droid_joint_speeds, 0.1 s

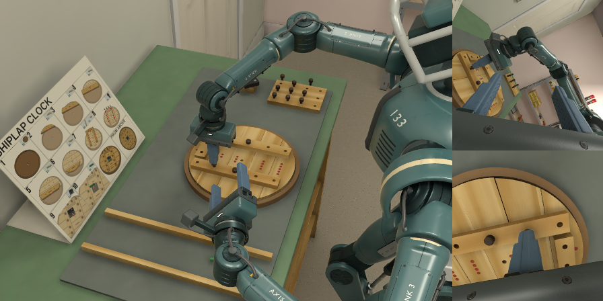R joints 92 16 -106 72 -83 76 -30, 537 -67 77, 1 0 -100, 100 -9 1, 0. L joints 26 71 -30 112 -20 45 -35, 433 182 269, 26 -97 0, -62 -16 76, 73. Torso joints 414. Base. Camera 244 915 1054, 19 -71 -68, -97 -24 -1

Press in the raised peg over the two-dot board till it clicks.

[-0.09, -0.04, -0.03, -0.08, -0.04, -0.07, -0.03, 1.00, 0.02, -0.01, -0.01, -0.01, -0.01, 0.00, 0.01, 0.34, -0.002, 0.000, 0.000, 0.00]
